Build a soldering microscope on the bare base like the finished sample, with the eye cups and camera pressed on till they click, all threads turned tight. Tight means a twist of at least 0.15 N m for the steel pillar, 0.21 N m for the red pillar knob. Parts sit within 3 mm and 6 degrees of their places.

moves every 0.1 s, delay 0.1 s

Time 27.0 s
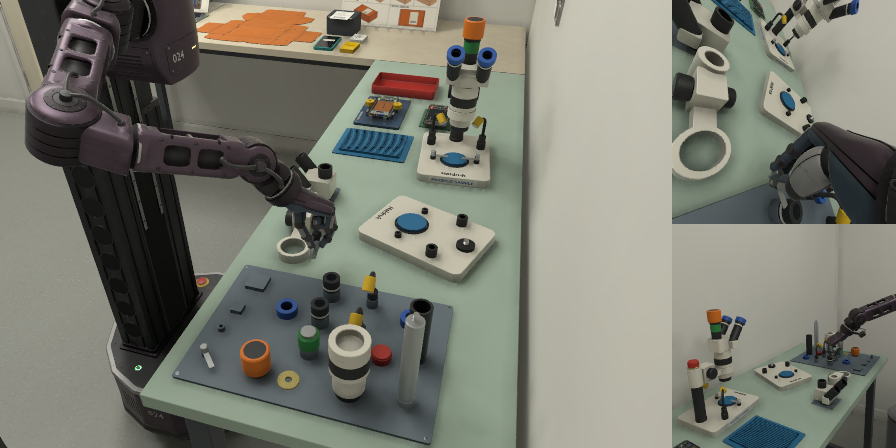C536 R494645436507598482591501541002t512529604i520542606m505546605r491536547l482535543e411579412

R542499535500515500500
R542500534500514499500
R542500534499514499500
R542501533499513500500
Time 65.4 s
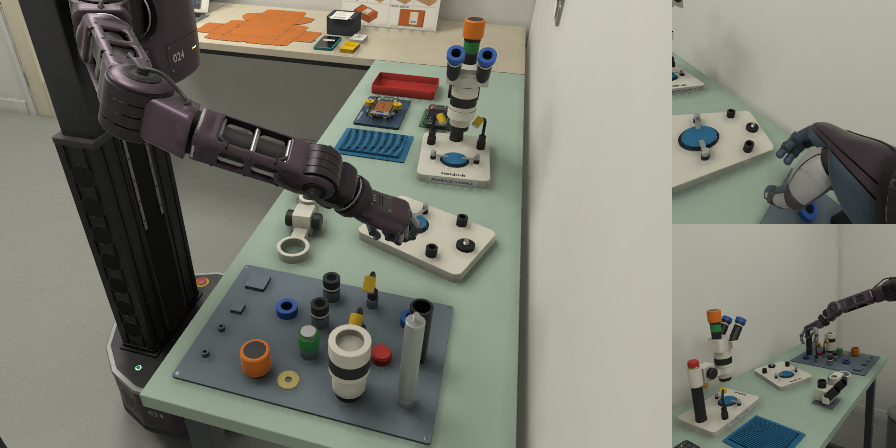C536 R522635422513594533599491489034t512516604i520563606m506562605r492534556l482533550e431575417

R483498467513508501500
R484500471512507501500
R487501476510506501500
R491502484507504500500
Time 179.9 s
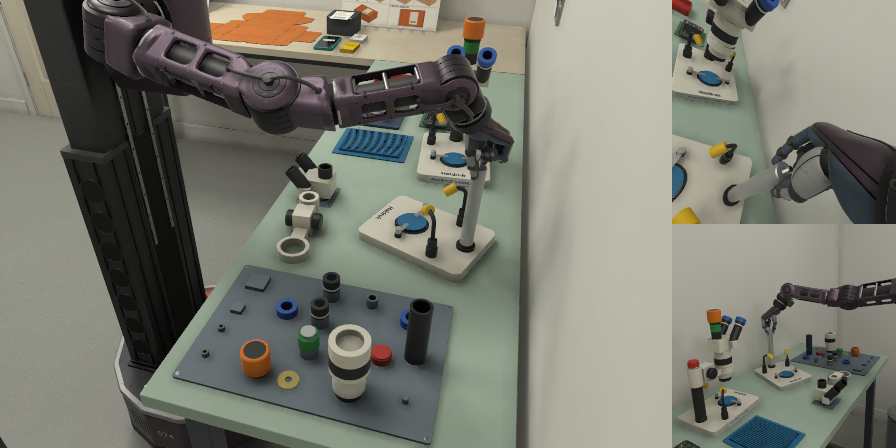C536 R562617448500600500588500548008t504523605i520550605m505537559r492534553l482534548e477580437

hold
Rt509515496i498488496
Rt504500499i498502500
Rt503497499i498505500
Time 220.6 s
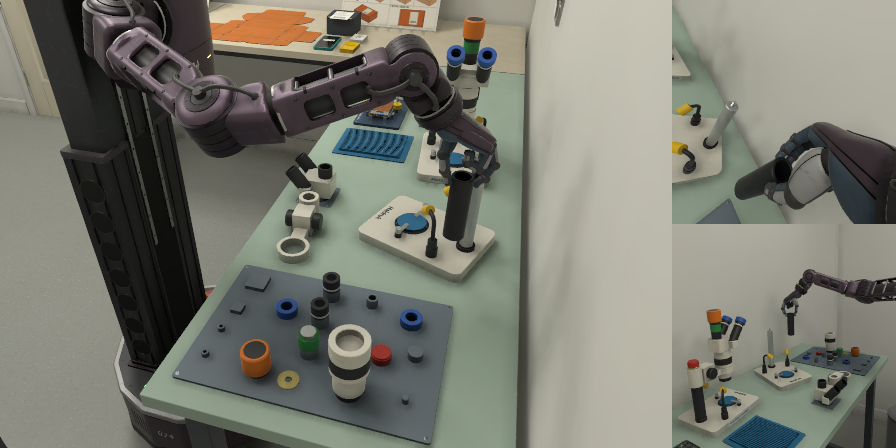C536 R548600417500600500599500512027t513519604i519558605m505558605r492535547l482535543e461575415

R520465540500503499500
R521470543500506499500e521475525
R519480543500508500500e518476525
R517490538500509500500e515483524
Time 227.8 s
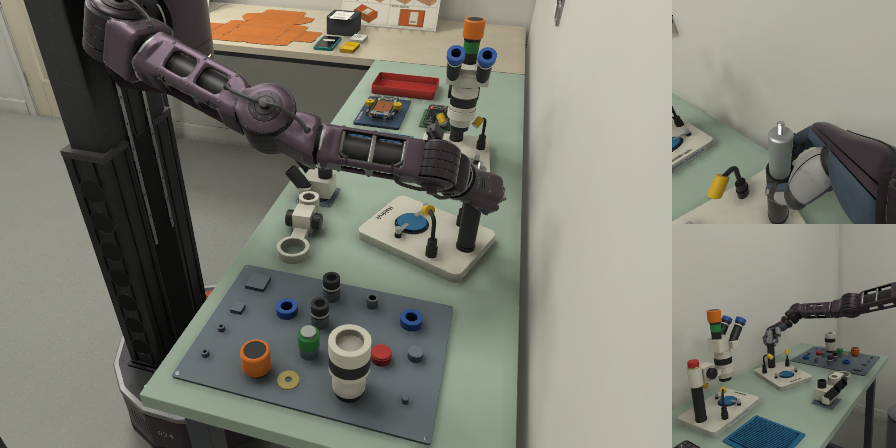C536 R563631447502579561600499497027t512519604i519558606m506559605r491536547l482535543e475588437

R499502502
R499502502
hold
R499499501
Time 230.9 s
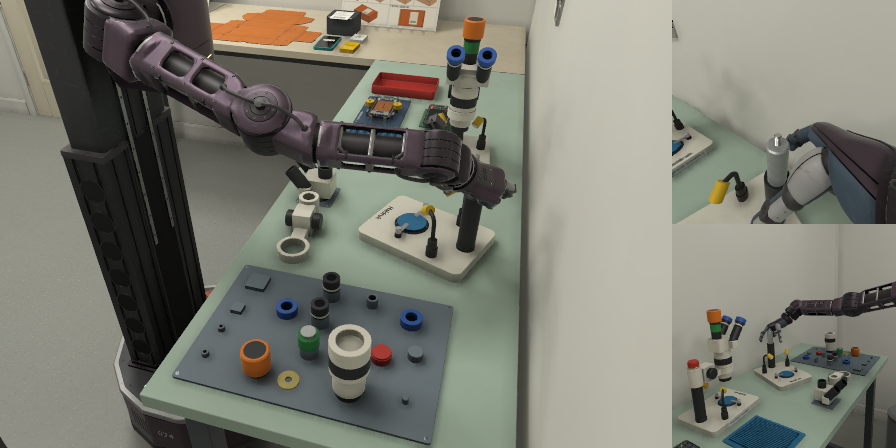C536 R562626446503580560600500496080t513490603i519588604m506589605r491534555l482533550e473587434

R475477480496506501500
R464485482494507501500
R455495491493507501500
R451504503494507501500
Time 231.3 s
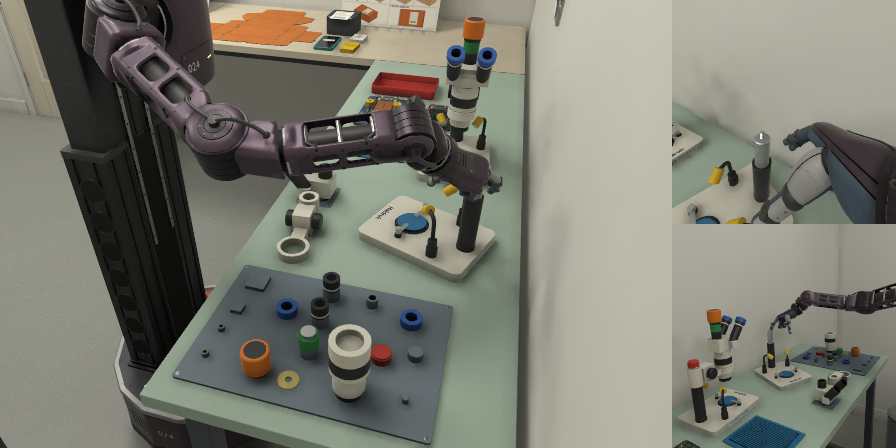C536 R551618437508584553599500486080t513490603i519588604m506589605r491534555l482533550e460588418

R450511513494506501500
R450515520494505502500e459502479
R452517524494504502500e466502485
R453519526494504502500e470505490
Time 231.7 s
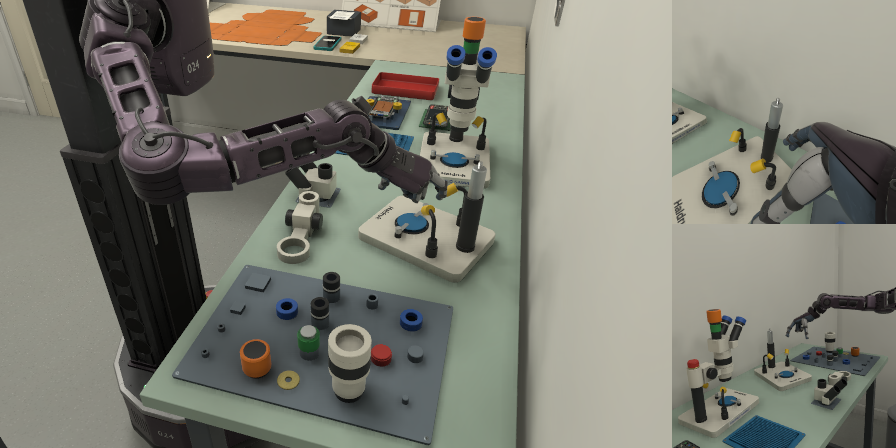C536 R530623441511589544597500477080t513490603i519588604m506589605r491534555l482533550e441590405

R455519527494503502500
R457519528493502502500
R457520529493501503500
R457520530494500503500
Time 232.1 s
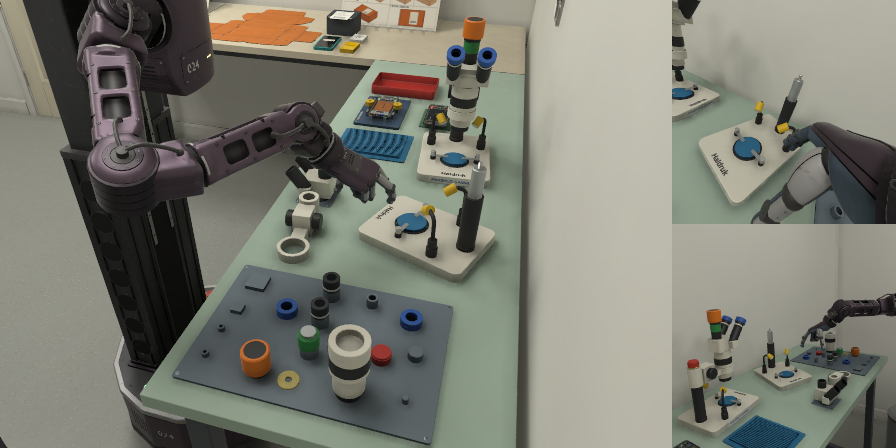C536 R511632452511593534596499472080t513490603i519588604m506589605r491534555l482533550e430593402

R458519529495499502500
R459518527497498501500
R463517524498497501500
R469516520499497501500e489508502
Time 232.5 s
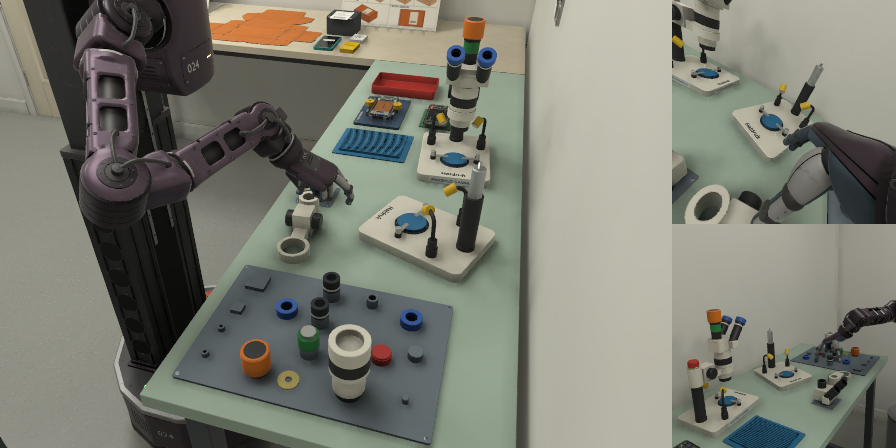C536 R493640463509595529596499474080t513490603i519588604m506589605r491534555l482533550e424599404

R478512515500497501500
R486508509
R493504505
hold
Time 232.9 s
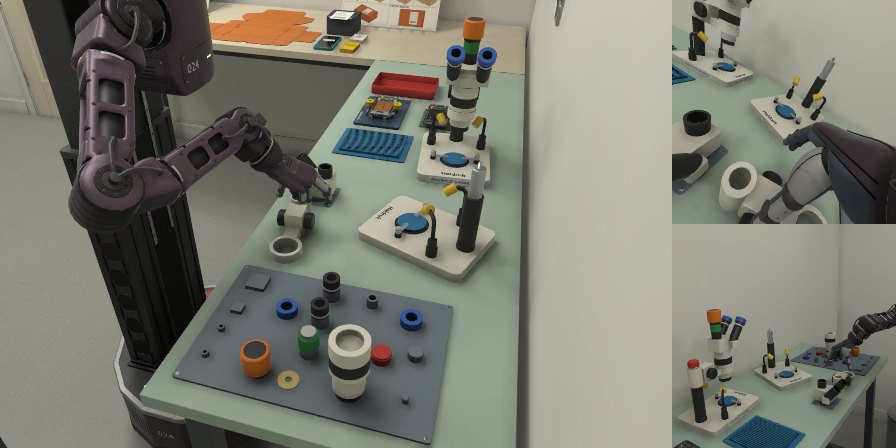C536 R484644468507596529597500477080t513490603i519588604m506589605r491534555l482533550e420602404

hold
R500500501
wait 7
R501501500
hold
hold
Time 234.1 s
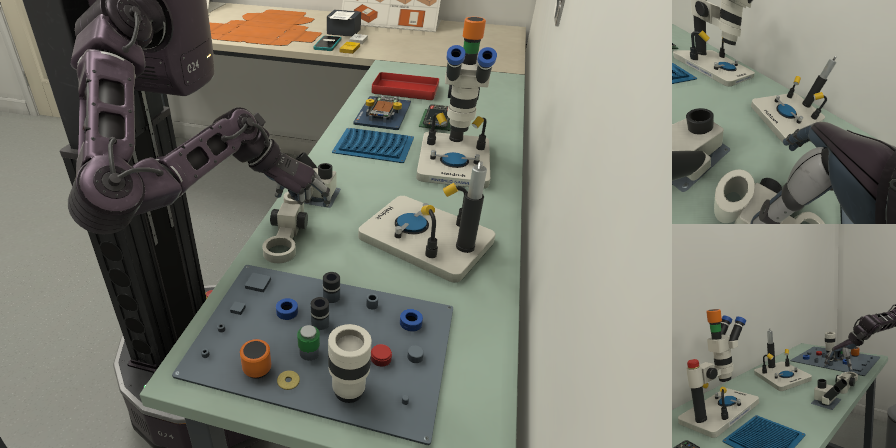C536 R484645468507596529597500477080t513490603i519588604m506589605r491534555l482533550e420603405

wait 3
R500500501
hold
hold
R500500496500497500500
R501500489500495500500
R501498479500493500500
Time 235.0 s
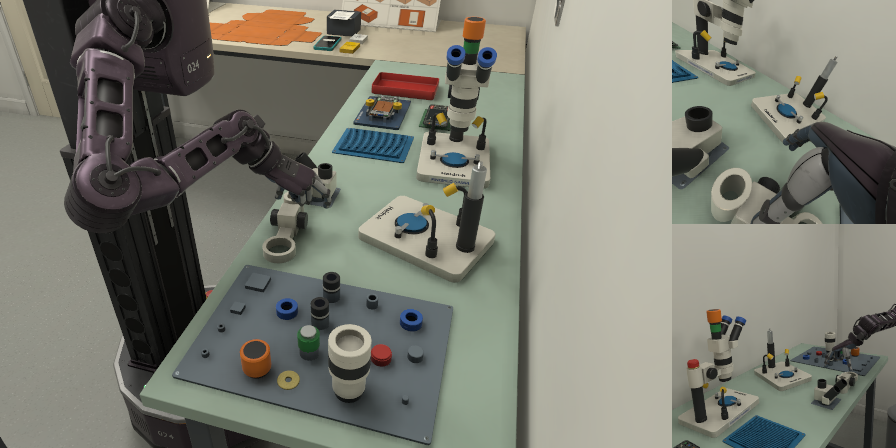C536 R484645467506596529598500480080t513490603i519588604m506589605r491534555l482533550e419602404

R500496470500492500500
R496493465500494500500
R491489464
R486486470500502499500
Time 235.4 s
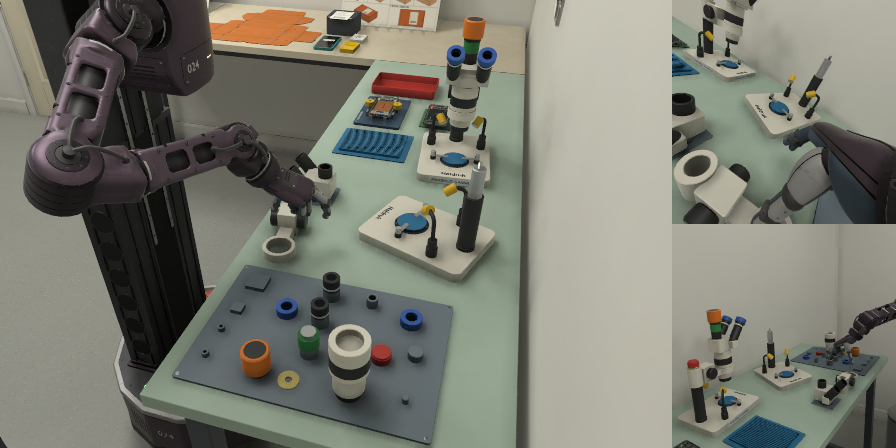C536 R483643453503596529599500489080t513490603i519588604m506589605r491534555l482533550e411590398

R484486478500505500500
R487490487499506500500
R492493493499504500500
R496497498500502500500
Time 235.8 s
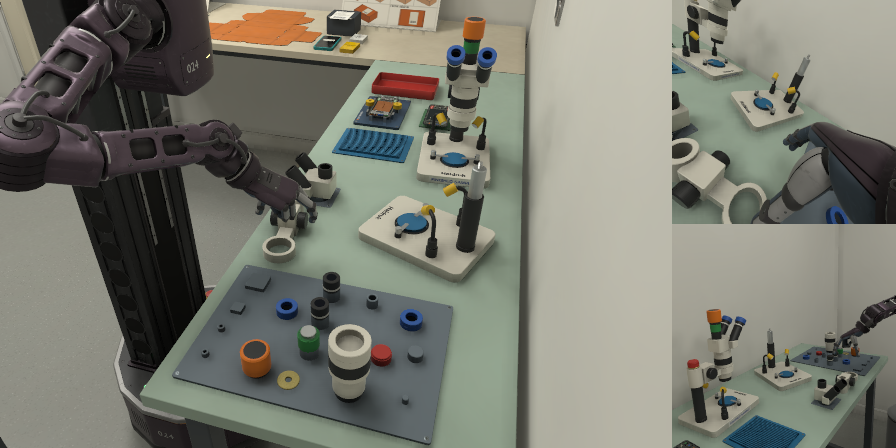C536 R477638445506596528598499482080t513490603i519588604m506589605r491534555l482533550e401579396

hold
hold
hold
B496501500
B485506500
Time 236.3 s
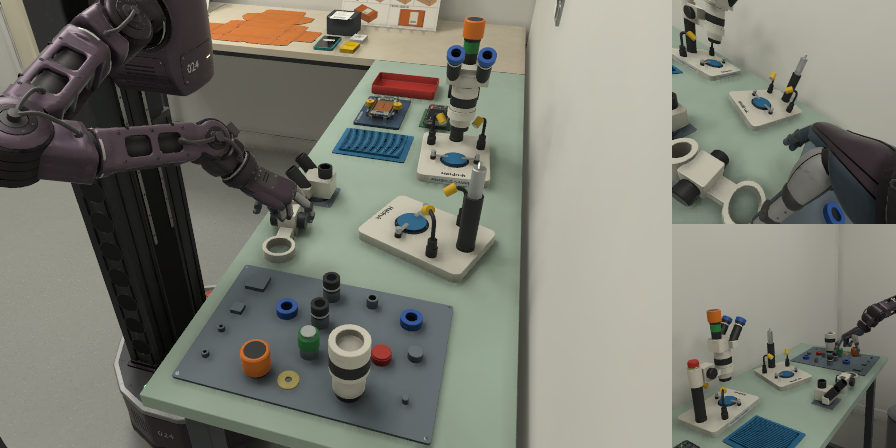C536 R476637444506596529598499481080t513490603i519588604m506589605r491534555l482533550e400577395

B470512500
B458516499
B452518499
B452519499
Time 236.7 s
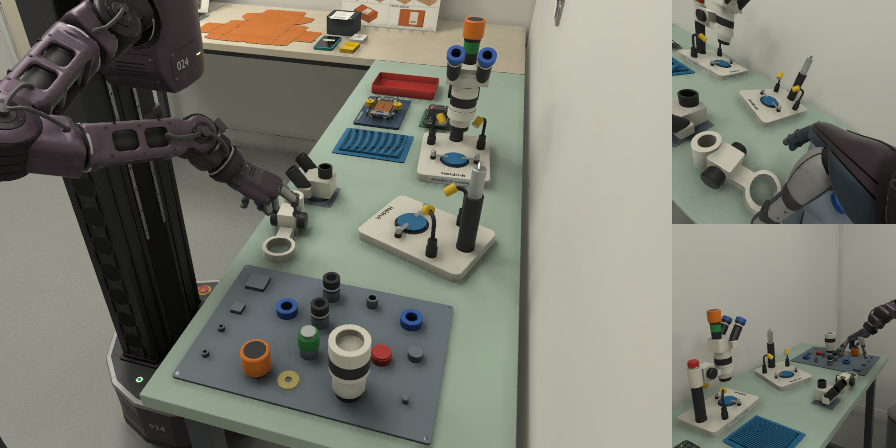C536 R467638451506596529598500481080t513490603i519588604m506589605r491534555l482533550e390577403

R502501499 B458516500
B471511500
B487505500
hold
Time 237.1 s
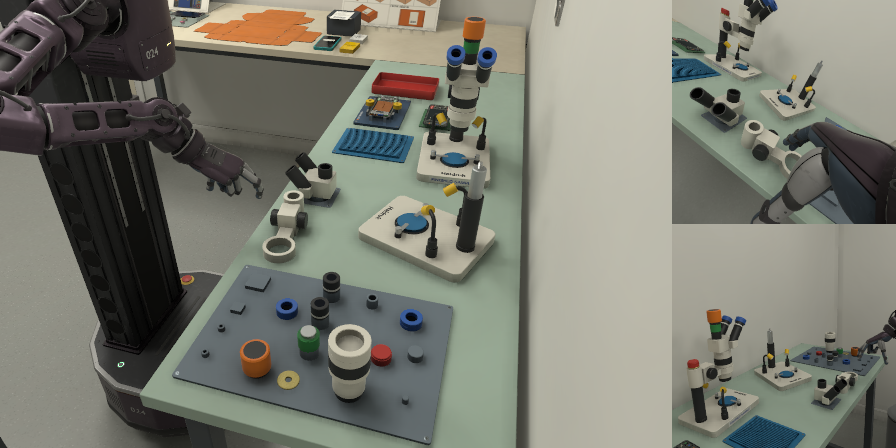C536 R451637464506596528598499481080t513490603i519588604m506589605r491534555l482533550e375577415

hold
hold
hold
hold
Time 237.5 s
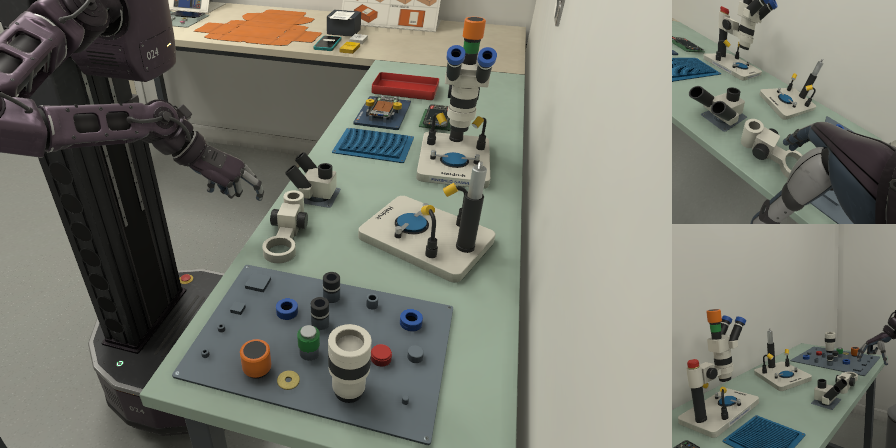C536 R452638463506596529598500481080t513490603i519588604m506589605r491534555l482533550e374577415

hold
hold
R509501500500497500500
R520502501500495500500
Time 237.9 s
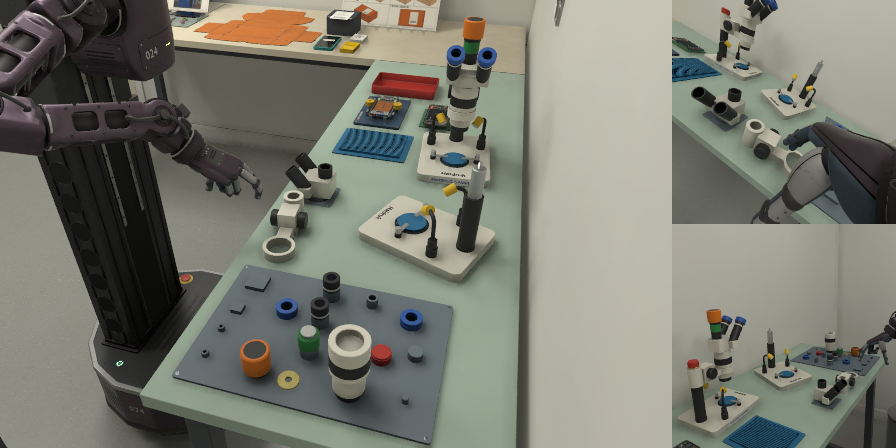C536 R451637464506596529598499481080t513490603i519588604m506589605r491534555l482533550e374577415

R534504503500494500500
R544507505500495500500
R545510509500500500500
R539513512499505500500
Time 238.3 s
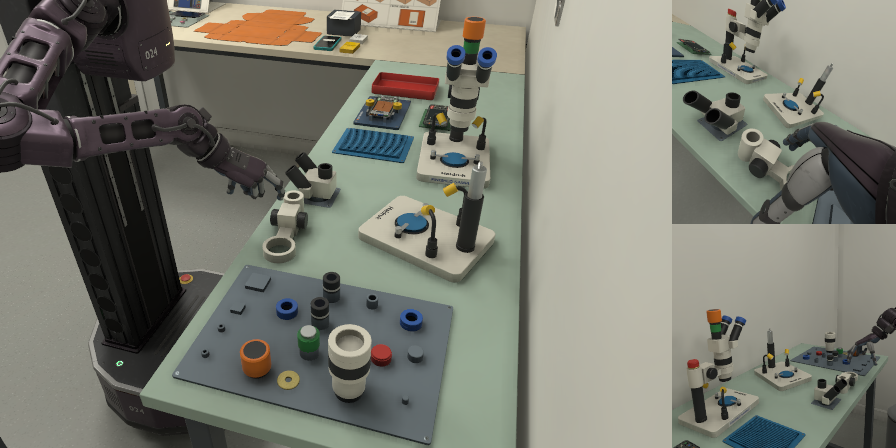C536 R464639464504596529599500489080t513490603i519588604m506589605r491534555l482533550e385585416

R526512511499506500500
R513509508500505500500
R504504504500503499500
R501501502
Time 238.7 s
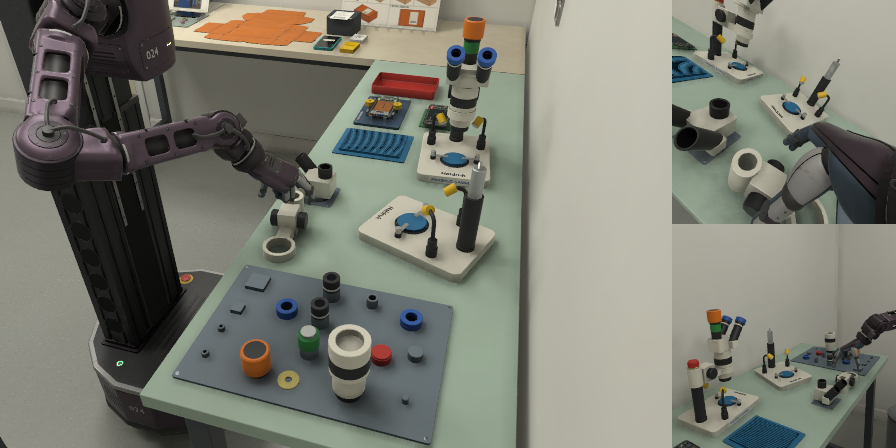C536 R476644468505596529598501482080t513490603i519588604m506589605r491534555l482533550e396595420

hold
hold
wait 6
R500503500
R500506500500501501500
